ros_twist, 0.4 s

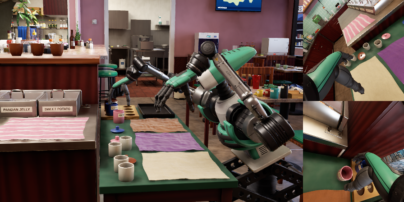R 642 -235 102, 0 2 -100, 90 -44 -1, 83, tips 16 -3 125, 24 96 125, 6 96 125, -10 40 66, -22 39 59. L 480 357 195, 1 0 -100, -100 0 -1, 96, tips 15 12 123, 21 -106 124, 4 -106 125, -13 -107 122, -28 -104 102. Base. Camera 717 1493 432, -13 -97 -18, -99 13 2

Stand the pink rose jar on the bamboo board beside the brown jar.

right_twist: {linear: {x: 0.003, y: 0.003, z: -0.040}, angular: {x: 0.00, y: 0.00, z: 0.00}}
right_gripper: {position: 0.075}
right_thumb: {thumb_x: -0.003, thumb_y: 0.010, thumb_z: 0.000}
right_index: {index_x: 0.000, index_y: -0.013, index_z: 0.000}
right_middle: {middle_x: 0.000, middle_y: -0.013, middle_z: 0.000}
right_ring: {ring_x: 0.000, ring_y: 0.000, ring_z: 0.000}
right_little: {little_x: 0.000, little_y: 0.000, little_z: 0.000}
left_twist: {linear: {x: 0.000, y: 0.000, z: 0.000}, angular: {x: 0.00, y: 0.00, z: 0.00}}
left_gripper: {position: 0.096}
left_thumb: {thumb_x: 0.000, thumb_y: 0.000, thumb_z: 0.000}
left_index: {index_x: 0.000, index_y: 0.000, index_z: 0.000}
left_middle: {middle_x: 0.000, middle_y: 0.000, middle_z: 0.000}
left_ring: {ring_x: 0.000, ring_y: 0.000, ring_z: 0.000}
left_little: {little_x: 0.000, little_y: 0.000, little_z: 0.000}
cmd_vel: {linear: {x: 0.000, y: 0.000}, angular: {z: 0.000}}
